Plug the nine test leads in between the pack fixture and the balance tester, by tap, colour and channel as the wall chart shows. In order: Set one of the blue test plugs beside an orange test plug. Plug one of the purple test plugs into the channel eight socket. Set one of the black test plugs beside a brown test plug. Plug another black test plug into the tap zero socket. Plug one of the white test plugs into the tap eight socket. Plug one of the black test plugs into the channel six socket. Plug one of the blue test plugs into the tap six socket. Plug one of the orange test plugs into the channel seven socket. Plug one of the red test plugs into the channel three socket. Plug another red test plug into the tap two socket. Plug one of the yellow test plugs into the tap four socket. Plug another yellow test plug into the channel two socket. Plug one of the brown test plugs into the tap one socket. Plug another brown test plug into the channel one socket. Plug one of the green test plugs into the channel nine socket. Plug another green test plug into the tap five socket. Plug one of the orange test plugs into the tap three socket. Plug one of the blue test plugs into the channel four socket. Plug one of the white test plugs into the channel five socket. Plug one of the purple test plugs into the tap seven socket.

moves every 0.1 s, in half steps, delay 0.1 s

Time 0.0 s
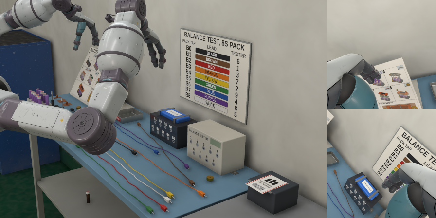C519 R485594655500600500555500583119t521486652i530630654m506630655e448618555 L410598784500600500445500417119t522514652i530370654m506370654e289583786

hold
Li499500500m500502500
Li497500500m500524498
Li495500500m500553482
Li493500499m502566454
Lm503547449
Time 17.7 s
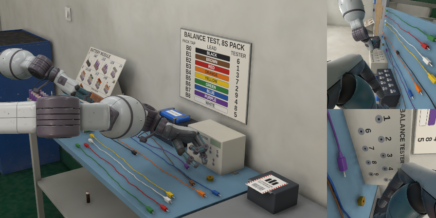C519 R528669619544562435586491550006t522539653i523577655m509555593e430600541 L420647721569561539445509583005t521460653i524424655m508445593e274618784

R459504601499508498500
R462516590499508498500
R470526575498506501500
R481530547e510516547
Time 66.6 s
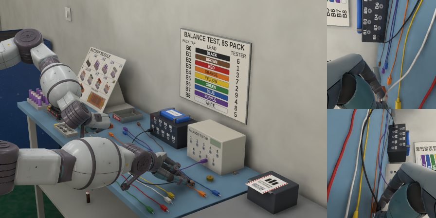C519 R516676598578561511493491599000t520545652i524572654m509556579e399614490 L430668691470561573411509456000t520454652i525427654m509444578e360585721

R492480538500486500500 L547458477500538500500t502492497i501509497e485458501
R493486539498484501500t501508498 L548470476500540500500t502489497i501511497
R494488541500484500500 L550476475499540498500t502487496i502513496
R494490541500484500500 L551484477497540499500t502486495i502515495
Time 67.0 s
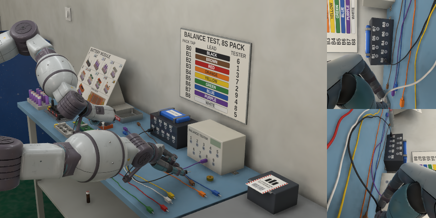C519 R514673607577561520482492598000t520545652i524572654m509556578e402612493 L441661686491561579402509483000t520454652i524428654m509444578e357578721

R494494541500486500500i501492498 L551490477497542499500t503484494i503517493e487518533
R495496543500486500500i501493498 L554494478499542498500t503483494e489528537
R495500543501484502500 L555500481499542498500t503482494i503518493e490522530
R497500544501484502500 L557504480499542498500e489510523
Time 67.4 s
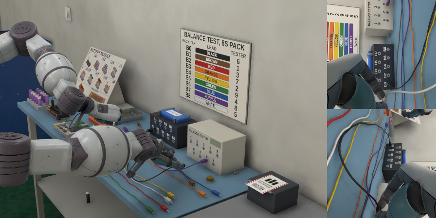C519 R512672617573561529470491595000t520545652i524572654m509556578e406612497 L455659681517561578402508516000t520454652i524428654m509444578e355581726

R496502542500486500500 L556508479497542499500e490510521
R499502543500486500500 L558508482497540499500e490510521
R500504545500486500500 L558512487499540498500e491516522
R503506546500486500500 L560516486499542498500e493520521
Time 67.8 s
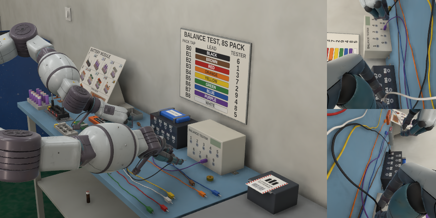C519 R512673627570561537460491591000t520545652i524572654m509556578e411612503 L469661676539561570410508543000t520454652i524428654m509444578e354583729

R504508545500486500500 L561522488497542499500
R505508542500486500500 L562526489497542499500
R509508545500486500500 L564528493497540499500
R512510546500486500500 L564530495497540499500e504534509
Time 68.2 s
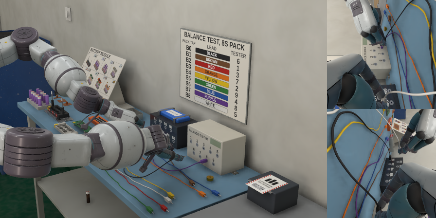C519 R513674635566561543452491587000t520545652i524572654m509556578e417614510 L481665673555561558424508564000t520454652i524428654m509444578e354589732

R517512543500486500500 L566534498497540499500
R521514541500488500500 L567538500497538499500
R523510538 L564544508497528499500
R523510529 L557544512499518498500
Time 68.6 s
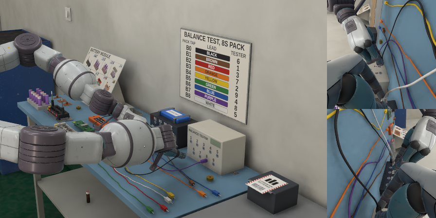C519 R516677645562561548445491583000t520545652i524572654m509556578e423616520 L495672673567561542442508581000t520454652i524428654m509444578e357596730

R518506518499500498500 L541536511
R512506510 L525524510
hold
L503504501t504488496i502512496
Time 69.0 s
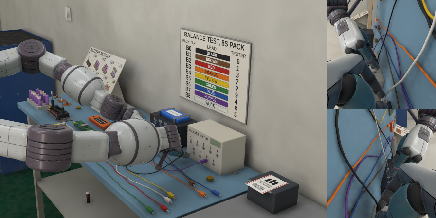C519 R519678647563561548445491583000t520545652i524572654m509556578e425617524 L501678675569561540445508583000t520454652i524428654m509444578e360601728

Lt503493498i501506498
hold
R502500499502502499500
R504502498504510491500 L502500504
